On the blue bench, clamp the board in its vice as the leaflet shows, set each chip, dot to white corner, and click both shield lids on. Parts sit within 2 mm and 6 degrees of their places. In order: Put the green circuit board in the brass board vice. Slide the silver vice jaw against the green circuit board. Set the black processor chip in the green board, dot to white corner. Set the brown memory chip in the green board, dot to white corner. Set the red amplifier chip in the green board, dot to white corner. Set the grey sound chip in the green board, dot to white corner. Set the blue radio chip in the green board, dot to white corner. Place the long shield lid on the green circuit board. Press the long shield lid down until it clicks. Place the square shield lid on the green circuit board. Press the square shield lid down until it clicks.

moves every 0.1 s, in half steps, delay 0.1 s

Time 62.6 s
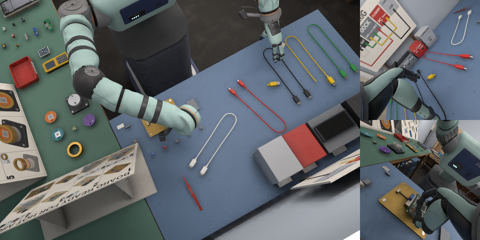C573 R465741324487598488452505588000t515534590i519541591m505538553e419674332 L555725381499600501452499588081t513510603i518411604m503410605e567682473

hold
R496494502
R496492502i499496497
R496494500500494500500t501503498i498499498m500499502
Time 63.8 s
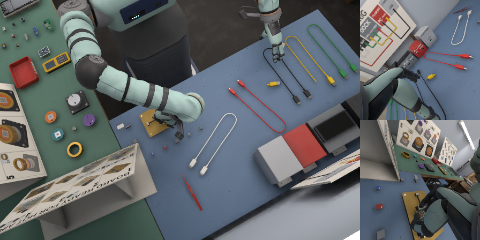C573 R464741318498598483406505535007t515526591i515554591m505537562e424666336 L555725381499600501453499588081t513510603i518411604m503410605e567682473

R490498479498416500500
R492498479498418498500
R494496478500418498500
R492496477500418500500
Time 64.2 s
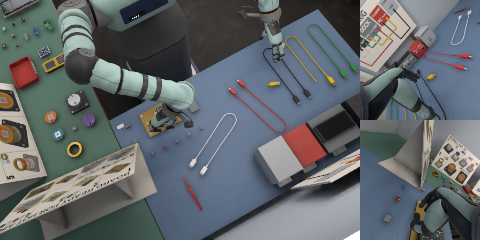C573 R462741314510598485404505471007t515525591i515554591m506537562e418660337 L555725381499600501453499588081t513510603i518411604m503410605e567682473

R492498477500418500500
R492498477500418500500
R492496477500418498500
R492496479500418498500
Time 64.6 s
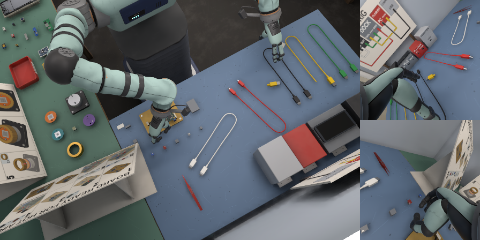C573 R461741308516599494441505419007t515525591i515554591m506537562e407656336 L555725381499600501453499588081t513510603i518411604m503410605e567682473

R494496478500418498500e427506491
R494496476500418498500e429512493
R492498479500420498500
R492498481500430498500
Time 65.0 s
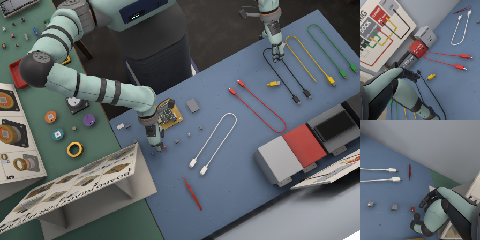C573 R461741303517599505501505400007t515525591i515554591m506537562e390657334 L555725381499600501453499588081t513510603i518411604m503410605e567681473

R494496482500442498500
R495502486502460498500
R495506492502478498500
R498510498500490500500
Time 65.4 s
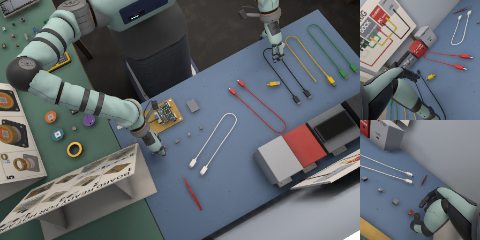C573 R460741300513598512544505410007t515525591i515554591m506537562e381660333 L555725381499600501452499588081t513510603i518411604m503410605e567682473

R498512500
R498508500
R498500502
hold
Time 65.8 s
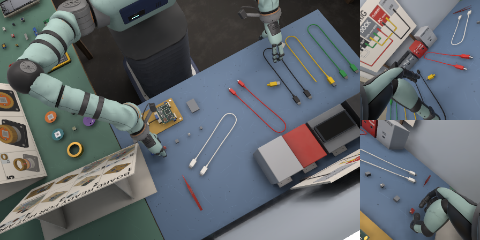C573 R459744299512598512548505413007t515525591i515554591m506537562e381662332 L555725381499600501453499588081t513510603i518411604m503410605e567682473

hold
R504506500
R508516497
R508520497
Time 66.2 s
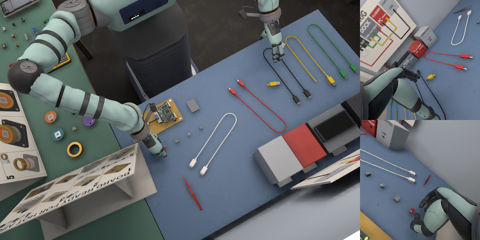C573 R460745299512598512548505413007t515525591i515554591m506537562e381662332 L555725381499600501453499588081t513510603i518411604m503410605e567682473

R506516499
R502512500500502498500
R498508500
R498502502500500500500
